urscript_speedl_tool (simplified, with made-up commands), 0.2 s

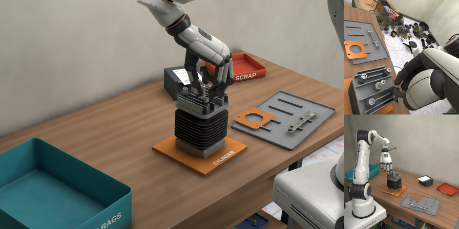R 106 685 1351, -1 100 0, 100 1 -3, 13, tips 21 49 177, 33 84 178, 8 84 178, -14 57 94, -31 56 84. Base. Camera 904, 1 49 87, 100 -2 0

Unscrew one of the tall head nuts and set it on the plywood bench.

speedl(in_tool([0.008, 0.002, 0.008, 0.01, 0.03, 2.09]), a=5)
rq_move(230)
set_thumb([0.000, 0.000, 0.000])
set_index([0.000, 0.000, 0.000])
set_middle([0.000, 0.000, 0.000])
set_ring([0.000, 0.000, 0.000])
set_little([0.000, 0.000, 0.000])
set_base([0.000, 0.000, 0.00])
